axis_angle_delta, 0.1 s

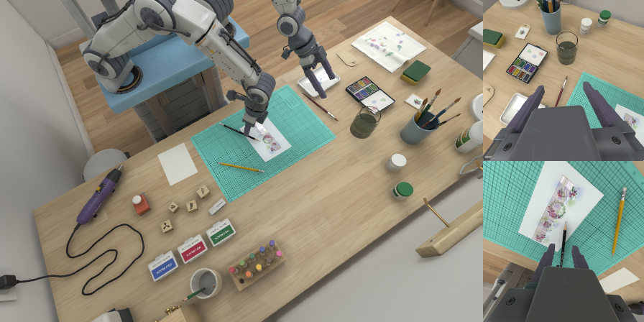R 614 101 62, -18 -10 -98, 48 -88 0, 34. L 664 381 148, 54 30 -79, 53 -85 4, 80. Camera 1048 -126 839, -40 16 -90, 52 85 -8

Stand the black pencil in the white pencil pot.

right position: 0.0 0.0 -0.8
left position: 0.0 0.0 0.0; rotation: 0.22 0.45 -0.86 0.1
